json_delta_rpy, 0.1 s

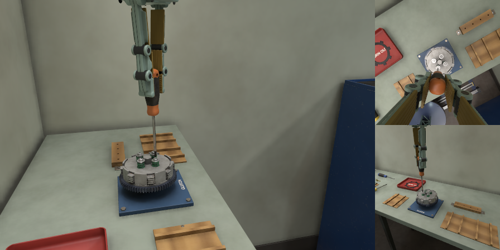R 774 -10 275, 0 0 -100, 3 -100 0, 31. Base. Camera 429 524 395, 42 -85 -32, -90 -44 0

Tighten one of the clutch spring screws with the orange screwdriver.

{"arm": {"position": {"x": -0.5, "y": 0.0, "z": 0.0}, "rotation": {"roll": 0.0, "pitch": 0.0, "yaw": 8.9}, "grip": 0.12}}
